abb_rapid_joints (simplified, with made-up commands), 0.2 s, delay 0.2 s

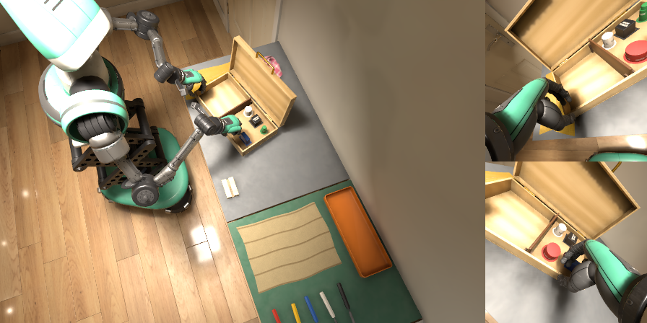R joints 12 37 -2 124 39 -82 7, 471 -245 83, 0 0 -100, 96 29 0, 24, tips 15 27 124, 24 66 125, 6 66 125, -10 40 66, -22 39 60. L joints 63 20 -78 120 23 -112 97, 402 -15 84, 0 -1 -100, -96 -28 0, 24, tips 15 -27 124, 24 -67 126, 6 -66 125, -10 -41 66, -21 -39 59. Torso joints 231. Base. Camera 311 -826 1230, 13 35 -93, 94 -34 0
T_ROB_R: MoveAbsJ [12.1,36.6,-2.2,124.2,38.6,-82.4,6.7], v10, fine, tool0;
T_ROB_R: g_MoveTo 24.0;
T_ROB_R: Set_thumb [15.1,27.3,124.3];
T_ROB_R: Set_index [23.7,66.3,125.1];
T_ROB_R: Set_middle [6.5,66.3,125.5];
T_ROB_R: Set_ring [-9.8,40.2,66.2];
T_ROB_R: Set_little [-21.5,38.9,59.6];
T_ROB_L: MoveAbsJ [63.5,20.0,-78.2,120.1,22.7,-112.5,96.6], v10, fine, tool0;
T_ROB_L: g_MoveTo 24.2;
T_ROB_L: Set_thumb [15.2,-27.2,124.3];
T_ROB_L: Set_index [23.7,-66.6,125.8];
T_ROB_L: Set_middle [6.1,-66.3,125.1];
T_ROB_L: Set_ring [-10.0,-40.6,66.3];
T_ROB_L: Set_little [-21.0,-38.9,59.4];
Set_torso [230.7];
Set_base [0.0,0.0,0.0];

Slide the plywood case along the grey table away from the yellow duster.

T_ROB_R: MoveAbsJ [11.6,36.4,-2.3,123.7,38.2,-81.5,6.4], v10, fine, tool0;
T_ROB_R: g_MoveTo 23.2;
T_ROB_R: Set_thumb [15.2,28.8,123.8];
T_ROB_R: Set_index [23.7,66.5,125.2];
T_ROB_R: Set_middle [6.5,65.3,125.0];
T_ROB_R: Set_ring [-9.8,40.1,66.6];
T_ROB_R: Set_little [-21.3,38.9,58.9];
T_ROB_L: MoveAbsJ [63.2,20.1,-78.8,119.7,22.0,-112.0,96.7], v20, fine, tool0;
T_ROB_L: g_MoveTo 24.3;
T_ROB_L: Set_thumb [15.3,-27.0,124.3];
T_ROB_L: Set_index [23.4,-66.5,125.6];
T_ROB_L: Set_middle [6.1,-66.2,125.1];
T_ROB_L: Set_ring [-10.0,-40.6,66.6];
T_ROB_L: Set_little [-21.2,-39.4,59.1];
Set_base [0.1,-0.1,0.0];
